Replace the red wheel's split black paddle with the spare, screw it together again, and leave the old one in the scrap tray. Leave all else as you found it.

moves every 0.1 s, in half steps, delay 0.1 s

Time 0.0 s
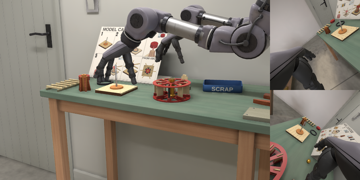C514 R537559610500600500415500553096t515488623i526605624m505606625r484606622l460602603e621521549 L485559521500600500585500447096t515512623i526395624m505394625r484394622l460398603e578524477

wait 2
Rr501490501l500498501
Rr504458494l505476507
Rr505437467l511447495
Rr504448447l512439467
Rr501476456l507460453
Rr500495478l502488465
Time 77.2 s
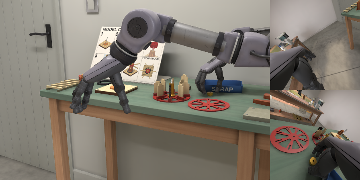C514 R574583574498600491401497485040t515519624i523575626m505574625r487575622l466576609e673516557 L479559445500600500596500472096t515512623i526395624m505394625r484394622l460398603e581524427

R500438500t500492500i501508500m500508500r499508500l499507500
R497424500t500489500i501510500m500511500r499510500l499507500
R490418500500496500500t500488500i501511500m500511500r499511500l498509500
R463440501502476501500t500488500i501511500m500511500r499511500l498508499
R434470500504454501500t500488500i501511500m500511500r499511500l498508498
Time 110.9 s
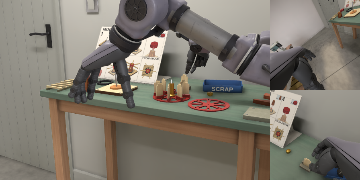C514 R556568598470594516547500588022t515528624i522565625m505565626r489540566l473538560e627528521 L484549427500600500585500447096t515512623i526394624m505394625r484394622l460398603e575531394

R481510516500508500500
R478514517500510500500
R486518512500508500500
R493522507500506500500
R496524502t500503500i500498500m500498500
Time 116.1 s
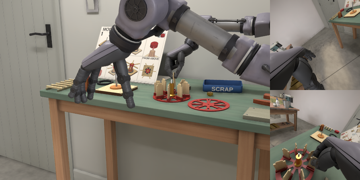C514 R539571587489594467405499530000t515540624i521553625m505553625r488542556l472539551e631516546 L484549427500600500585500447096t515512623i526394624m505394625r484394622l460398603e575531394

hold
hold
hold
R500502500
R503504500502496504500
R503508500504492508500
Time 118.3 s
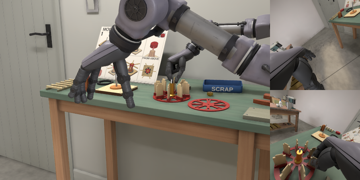C514 R540577587486594470404494527000t515540624i521553625m505553625r488543556l472540550e631517545 L484549427500600500585500447096t515512623i526394624m505394625r484394622l460398603e575531394

R504510501
hold
R504508498498500499500
R503506500
R501502498t503523490
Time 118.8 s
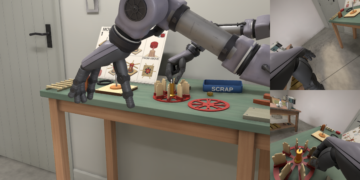C514 R540577587486594469404494527000t516540624i521553625m505553625r488543556l472540550e630517545 L484549427500600500585500447096t515512623i526394624m505394625r484394622l460398603e575531394

hold
R501502498
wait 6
R501500498
hold
Rt502518493i499490496m500492496
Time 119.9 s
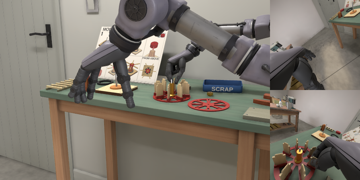C514 R540577587486594469404495527000t515540624i521553625m505553625r488543556l472540550e631517545 L484549427500600500585500447096t515512623i526394624m505394625r484394622l460398603e575531394

Rt501506498i500496499m500497499
Rt500499500i500501500m500501500
hold
R498502499i500501500m500501500
Rt500500499i500501500m500501500
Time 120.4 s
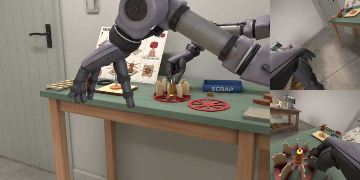C514 R540577587486594469404495527002t515538624i521555626m505554625r488543556l472540550e630517545 L484549427500600500585500447096t515512623i526394624m505394625r484394622l460398603e575531394

Rt500498500i500503500m500503500
Rt500493500i501507500m500508500r500499503l500499503
Rt500489501i501509500m500510500r500497506l500499504
Rt500492500r500497506l500499504
Rt500496500r500498506l500499505
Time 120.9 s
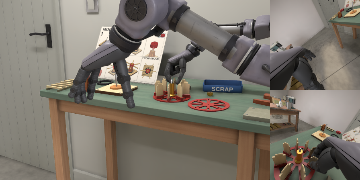C514 R540578586486594469404495527018t515530624i522563626m505563625r488541560l473539554e630517545 L484549427500600500585500447096t515512623i526394624m505394625r484394622l460398603e575531394

Rr500500505l500499504
Rl500499504
Rr500500502
R502498501
R502486501
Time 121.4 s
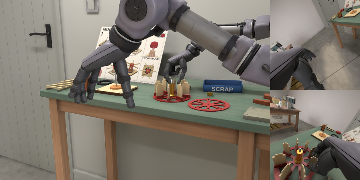C514 R540577587486594469404495527022t515528624i522565626m505565625r489540566l473538559e630517545 L484549427500600500585500447096t515512623i526394624m505394625r484394622l460398603e575531394

R500472500
R498462499
R501460498
R506460492503498500500
R512462479506496499500
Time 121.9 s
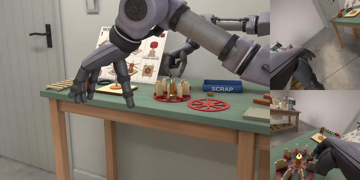C514 R540568586486594470404495526022t515528624i522565626m505565625r489540566l473538559e635515547 L484549427500600500585500447096t515512623i526394624m505394625r484394622l460398603e575531394

R526472452510492497500
R540488426513488495500
R550498408519486494500
R552500402520486492500
R554500399520484492500
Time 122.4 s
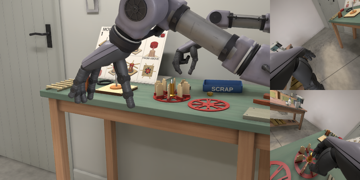C514 R551564567494598484401496515022t515528624i522565626m505565625r489540566l473538559e653516539 L484549427500600500585500447096t515512623i526394624m505394625r484394622l460398603e575531394

R553502400520482492500
R550510408519484494500
R546524415519486494500
R529550445511490495500
R513566475
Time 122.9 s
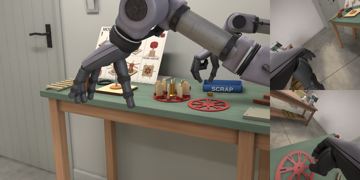C514 R564570544500600500400500502022t515528624i522565626m505565625r489540566l473538559e662523513 L484549426500600500585500447096t515512623i526394624m505394625r484394622l460398603e575531394

R505560493
R501544498
R500522500
hold
hold
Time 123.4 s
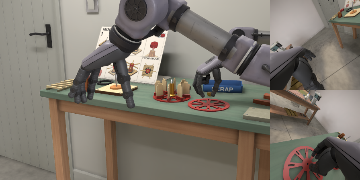C514 R565580543500600500400500501022t515528624i522565626m505565625r489540566l473538559e660524508 L484549427500600500585500447096t515512623i526394624m505394625r484394622l460398603e575531394

hold
Rt500499500i500502500
Rt500491502i501512502m500492494
Rt500477502i503526502m500481477
Rt500466500i503532500m500479461
Rt500469497i503527497m500488463
Rm500496475
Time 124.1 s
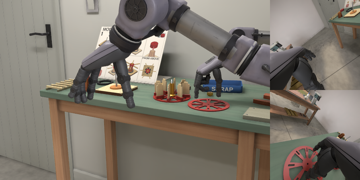C514 R565580544500600500400500501060t515496625i525599627m505543588r489540566l473538559e660524508 L484549427500600500585500447096t515512623i526394624m505394625r484394622l460398603e575531394

Rm500499489
Rt500497499m500499494
Rm500501496
R500504500t500507501i499497501m500501497
R500510500t500511501i499493501
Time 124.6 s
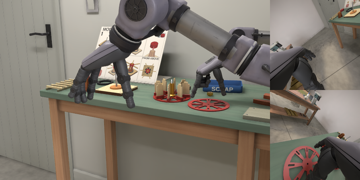C514 R565580544500600500400500501069t515490623i526604625m505543575r489540566l473538559e660524508 L484549427500600500585500447096t515512623i526394624m505394625r484394622l460398603e575531394

R500512500t500513501i499490501
R500514500t500512500i499489500
R500514500t500511500i499490499
R500514500502500501500t500506500i499490499
R500514500t500506500i500496500
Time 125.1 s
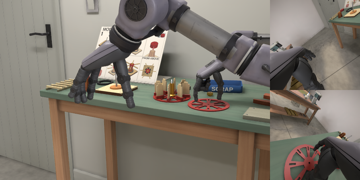C514 R565584544500600500400500501043t515508624i524587625m505544575r489540566l473538559e659525507 L484549427500600500585500447096t515512623i526394624m505394625r484394622l460398603e575531394

R500516500t500508500i500497500m500500499
R500514500t500501500i500498500m500500499
R500514500t500502500i500495500m500499500
R500510500t500501500i500495500m500500501
Ri499495500
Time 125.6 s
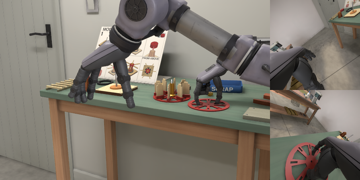C514 R565587544500600500400500501035t515512624i524581626m505543574r489540566l473538559e658525506 L484549427500600500585500447096t515512623i526394624m505394625r484394622l460398603e575531394

Rt500502500i499495500
Rt500503500i499495500
Rt500503500i500495500
Rt500504500i499495500
Rt500504500i499495500
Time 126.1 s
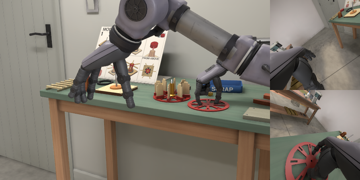C514 R565587544500600500400500501028t515516624i523574626m505544575r489540566l473538559e658525506 L484549427500600500585500447096t515512623i526394624m505394625r484394622l460398603e575531394

Rt500504500i499495500
Rt500504500i499495500
Rt500504500i499495500
Rt500505500i500499500
Ri500495499m500500499
Rt501507499i500493498m500500497r500500498l500500498
R500502500t501506499i499492498r500500497
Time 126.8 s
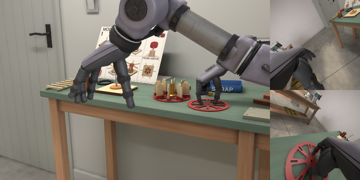C514 R565587544500600500400500501021t515521625i522569626m505544574r489540565l473538559e659525506 L484549427500600500585500447096t515512623i526394624m505394625r484394622l460398603e575531394

Rt501508498i499491498m500500497l500500497
Rt501507499m500500497r500500497
Rt500507499i499493499m500500497r500500497l500500498
Rt500508499i499492498m500500497l500500498
Rt501509498i500491497m500500497r500501498l500500498
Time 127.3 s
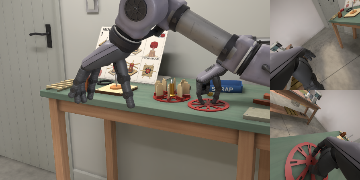C514 R565587544500600500400500501015t515524624i522564625m505544569r489540561l473538555e658525506 L484549427500600500585500447096t515512623i526394624m505394625r484394622l460398603e575531394

Rt501511498i499490497m500500497r500501498l500501498
hold
R500500500t501512497i499489496m500500497r500501497l500501498
R501496498
R500488500
R500482500m500501498r500501499l500501499
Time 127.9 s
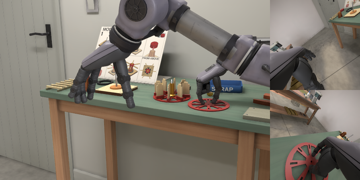C514 R565586543500600500400500501015t514524624i522564625m505544564r488542557l473539552e659525507 L484549427500600500585500447096t515512623i526394624m505394625r484394622l460398603e575531394

R499468502
R500448500
R498428503
R493414507
R477424523500502500500
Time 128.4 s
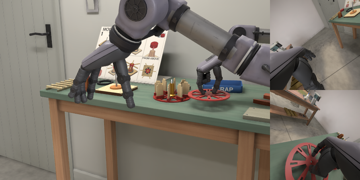C514 R564573544500600501400500502015t514524624i522564625m505545563r488543556l472540551e662523512 L484549427500600500585500447096t515512623i526394624m505394625r484394622l460398603e575531394

R455450546500504500500
R439476562500506500500
R431490569500508500500
R431498569500508500500
R431500569500506500500
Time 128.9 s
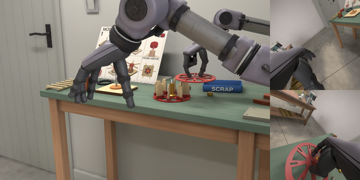C514 R550563558500600500400500507015t514524624i522564625m505545563r488543556l472540551e645525525 L484549427500600500585500447096t515512623i526394624m505394625r484394622l460398603e575531394

R434502566500506500500
R440504560502506501500
R454510544502506501500
R477514523
R493512507
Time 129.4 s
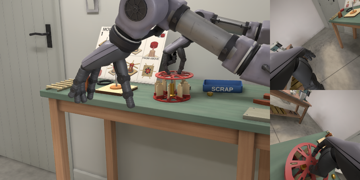C514 R535565573500600500401500512015t514524624i522564625m505545563r488543556l472540551e628525530 L484549427500600500585500447096t515512623i526394624m505394625r484394622l460398603e575531394

R499506502
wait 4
R500500500
hold
hold
hold
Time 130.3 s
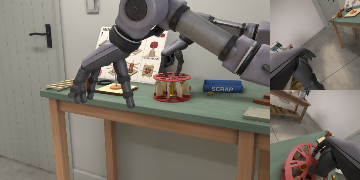C514 R535566574500600501401500512015t514524624i522564625m505545563r488543556l472540551e627525530 L484549427500600500585500447096t515512623i526394624m505394625r484394622l460398603e575531394

hold
R502500501
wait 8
R499500502
R497502500498502499500
R496504499498504499500
R498506499
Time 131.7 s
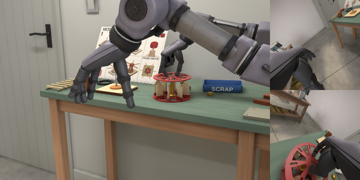C514 R534567574500600500401500513015t514524624i522564625m505545563r488543556l472540551e627525530 L484549427500600500585500447096t515512623i526394624m505394625r484394622l460398603e575531394

R500506500
R500508500
R500508500
R500508500
R500508500
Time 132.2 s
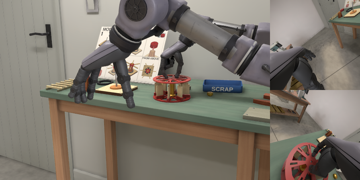C514 R534569574500600500401500514015t514524624i522564625m505545563r488543556l472540551e626525529 L484549427500600500585500447096t515512623i526394624m505394625r484394622l460398603e575531394

R500506500
R500506500
R500506500
R500506500
R499506502500502500500
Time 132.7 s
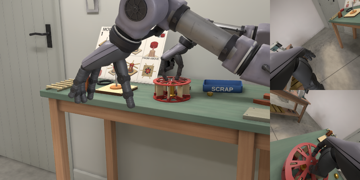C514 R534571574500600500401500514015t514524624i522564625m505545563r488543556l472540551e626526529 L484549427500600500585500447096t515512623i526394624m505394625r484394622l460398603e575531394

R499508502
R500506500
R500502500
hold
R500502500
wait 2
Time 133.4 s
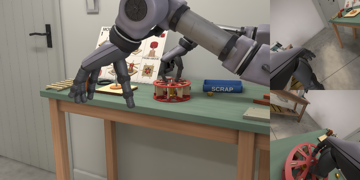C514 R534572574500600500401500515015t514524624i522564625m505545563r488543556l472540551e626526528 L484549427500600500585500447096t515512623i526394624m505394625r484394622l460398603e575531394

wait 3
Rt502510498i499491498m500500501
R500500500t502499500i501504500m500499504r500499503l500499503
Rt501485501i502519502m500499506r500497507l501497506
Rt501479501i502525501m500498508r500499506l500499505
Rt501477500i502522500m500499507r500499506l500499505
Rt500487499i501510499m500500506r500500504l500500503
Rt500496499m500501503
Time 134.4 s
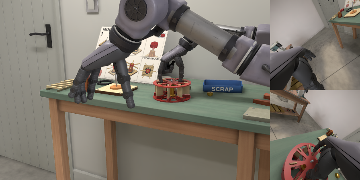C514 R534572574500600500401500515047t515504625i524589626m505543572r489541564l473538558e626526528 L484549427500600500585500447096t515512623i526394624m505394625r484394622l460398603e575531394

Rt500501500
hold
hold
R500498500
hold
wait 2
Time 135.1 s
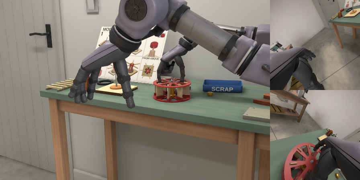C514 R534572574500600500401500515049t515503624i524590626m505543574r489540566l473538559e626526528 L484549427500600500585500447096t515512623i526394624m505394625r484394622l460398603e575531394

R500496500
R500486500
R500478500
R500476500
R513480499
R537486499500496500500
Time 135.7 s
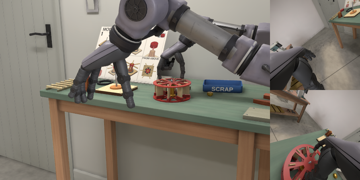C514 R534568574500600500401500515049t515503624i524590626m505543574r489540566l473538559e628525530 L484549427500600500585500447096t515512623i526394624m505394625r484394622l460398603e575531394

R564494499500494500500
R579498499500494500500
R589500499500492500500
R596500499500492500500
R600504500500492500500
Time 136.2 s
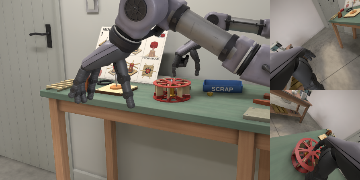C514 R554566574500600501400500509049t515503624i524590626m505543574r489540566l473538559e655515539 L484549427500600500585500447096t515512623i526394624m505394625r484394622l460398603e575531394

R597514498500490500500
R578530497497492500500
R548550497497496500500
R523558499
R506548499
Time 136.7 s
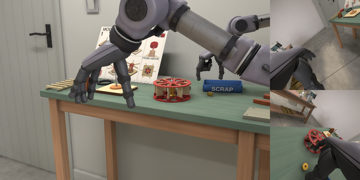C514 R574574573500600500400500503049t515503624i524590626m505543574r489540566l473538559e670504544 L484549427500600500585500447096t515512623i526394624m505394625r484394622l460398603e575531394

R500532500
hold
hold
hold
hold
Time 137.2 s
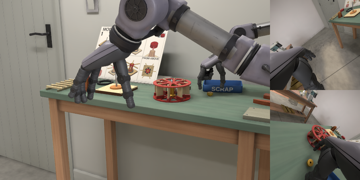C514 R574580573500600500400500503049t515503624i524590626m505543574r489540566l473538559e668507541 L484549427500600500585500447096t515512623i526394624m505394625r484394622l460398603e575531394

R500500500t500497501i500504501m500501510
Rt500492500i501510500m500512532
Rt500487499i501513499m500540547
Rt500488498i501511498m500553540
Rm500546519
Rm500529503
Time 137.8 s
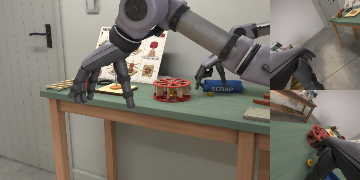C514 R574580573500600500400500503095t515489623i526605624m505592626r489540566l473538559e668507541 L484549427500600500585500447096t515512623i526394624m505394625r484394622l460398603e575531394

Rm500514499
hold
hold
hold
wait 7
R499506502500524500500t500505501i500497501m500499500
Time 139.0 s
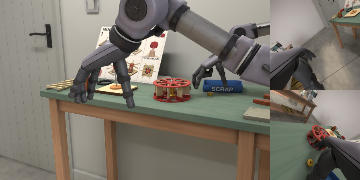C514 R574580573500600500400500503096t515488623i526605624m505606625r489540566l473538559e668507541 L484549427500600500585500447096t515512623i526394624m505394625r484394622l460398603e575531394

R499510502500548500500t500508501i499492501m500495500
R501512498500548500500t500511501i499489501m500492500
R500512500502538501500t500511500i499489500m500490500
R500512500503522500500t500511500i499490500m500489500
R500510500t500511500i499490500m500489500
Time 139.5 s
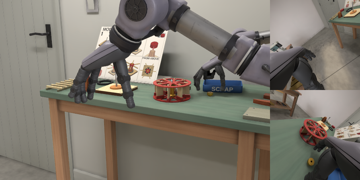C514 R574583573500600500407500537076t515503624i525591625m505595625r489540566l473538559e667515529 L484549427500600500585500447096t515512623i526394624m505394625r484394622l460398603e575531394

R500510500500500500500t500511500i499489500m500489500
R500510500t500512500i499489500m500489500
R500508500t500512500i499489500m500489500
R499508502t500510500i499489500m500489500
R500508500t500509500i499489500m500489500
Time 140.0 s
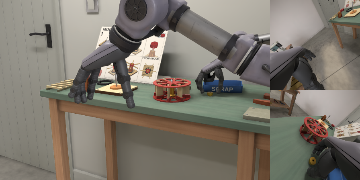C514 R574585574500600500407500537042t515519624i523574625m505578625r489540566l473538559e666516528 L484549427500600500585500447096t515512623i526394624m505394625r484394622l460398603e575531394

R500508500t500509500i499489500m500488500
R500506500t500509500i499494500m500488500
Rt500508500i499494500m500493500
Rt500503500m500496500
Rt500501499i500498499m500500499
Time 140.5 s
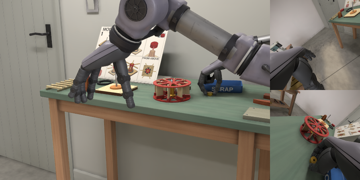C514 R574586574500600500407500537020t515529625i522564626m505564625r489540566l473538559e665517527 L484549427500600500585500447096t515512623i526394624m505394625r484394622l460398603e575531394

Rt501505498i500496498m500498499r500500499l500500499
Rt501510497i500495498m500496498r500500497l500500497
R500498500
R500486500t501510498i500494499m500496499r500500497
R500472500r500500497l500500498
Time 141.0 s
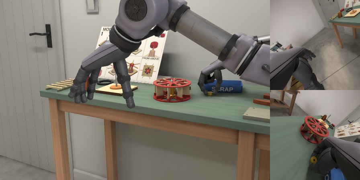C514 R574585574500600500407500537018t515530624i522563625m505563625r489540563l473538556e666516528 L484549427500600500585500447096t515512623i526394624m505394625r484394622l460398603e575531394

R500454500m500495499l500500498
R500436500i499493498r500500497l500500498
R496422502r500501497l500501498
R489420502500498497500
R478440499505488486500t501510497m500496498r500501497l500501498
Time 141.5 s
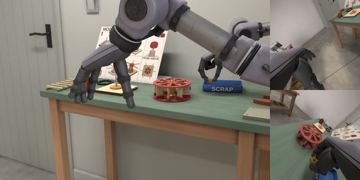C514 R573568574501600501407501536018t515530624i522563625m505563625r488541558l473538553e672506539 L484549427500600500585500447096t515512623i526394624m505394625r484394622l460398603e575531394

R467466499508476474500
R453486496511464464500
R446496496513456458500i500494498r500501499l500501499
R443498494508452461500
R446500493500448468500
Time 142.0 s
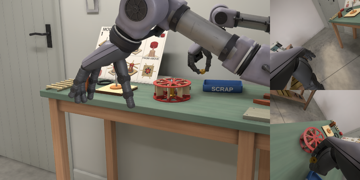C514 R563563573529595515404528506018t515530624i522563625m505563625r488542556l472540552e644522532 L484549427500600500585500447096t515512623i526394624m505394625r484394622l460398603e575531394

R452500498492442477500
R457500499486440482500
R461500499483440486500
R461500499481440489500
R463498501479440495500
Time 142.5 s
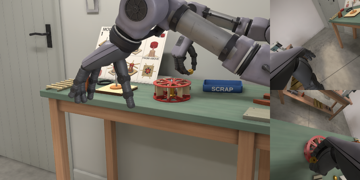C514 R551563573534592521423540451018t515530624i522563625m505563625r488543556l472540551e618523534 L484549427500600500585500447096t515512623i526394624m505394625r484394622l460398603e575531394

R467498501478442504500
R470498501477444511500
R472498502477442515500
R470500504476442517500
R470502504476444517500
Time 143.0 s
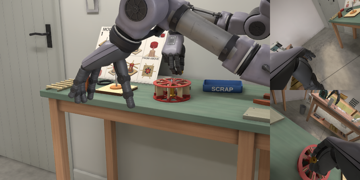C514 R542563573514598514459519411018t515530624i522563625m505563625r488543556l472540551e604516541 L484549427500600500585500447096t515512623i526394624m505394625r484394622l460398603e575531394

R472504502476442517500
R479506502480446515500
R486508502485464511500
R492510501492482504500
R497508500
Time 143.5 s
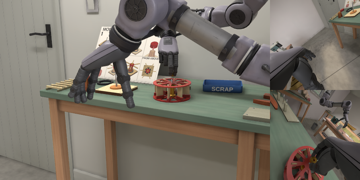C514 R536565573500600500496500400018t515530624i522563625m505563625r488543556l472540551e591508544 L484549427500600500585500447096t515512623i526394624m505394625r484394622l460398603e575531394

R498504499500498500500
hold
hold
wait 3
R500502500500498500500
R500506500500496500500
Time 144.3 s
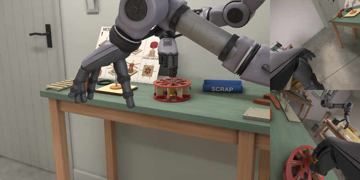C514 R536566573500600500497500400018t515530624i522563625m505563625r488543556l472540551e590507544 L484549427500600500585500447096t515512623i526394624m505394625r484394622l460398603e575531394

R500506500500488500500
R500506500500478500500
R500506500500474500500
R500504500500472500500
R500504500502470501500
